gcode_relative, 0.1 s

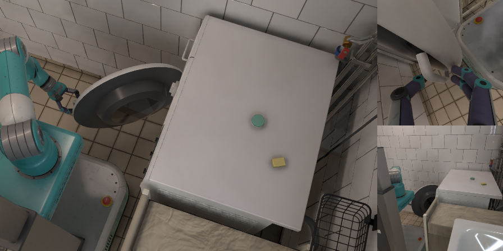R 350 56 484, -10 -69 -72, -86 42 -29, 35, tips 0 -24 123, 10 25 122, -10 25 123. Camera -184 -499 2067, 36 6 -93, 31 -95 6

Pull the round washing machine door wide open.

G91 G1 X0.0 Y0.0 Z0.0 A0.0 B0.0 C0.0 S38.3
M100 (index) 0.0 -1.7 -0.9
